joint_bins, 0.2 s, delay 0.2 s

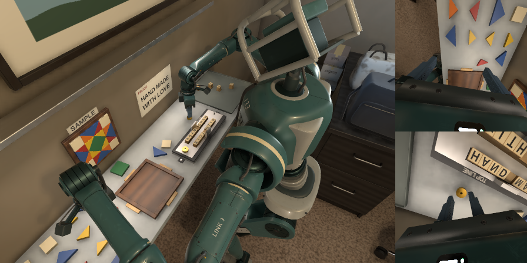R joints 93 33 -105 104 -91 77 -149, 439 -114 45, 1 0 -100, -63 78 0, 35. L joints 97 95 -85 109 -87 101 -84, 335 484 164, 1 0 -100, 99 -16 1, 110. Torso joints 334. Base. Camera -19 585 802, 35 -59 -73, -87 -50 -1

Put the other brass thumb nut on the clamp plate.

123 127 125 127 123 124 129 80 128 128 128 128 128 128 128 255 128 128 128 128
